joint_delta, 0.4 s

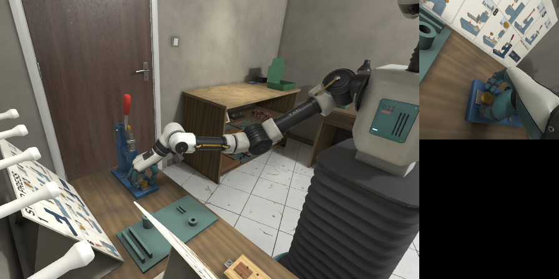R joints 40 30 60 21 -57 -8, 611 -527 44, 4 -16 -99, 99 -14 7, 38, tips 15 20 125, 24 73 126, 6 74 125, -10 40 66, -21 39 60. Torso joints 292. Base. Camera 845 147 559, -56 -71 -42, -80 60 7

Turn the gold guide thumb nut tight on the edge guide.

R507520490588497389496t500502500i500498499m500498499r500500499l500500499 B500500500
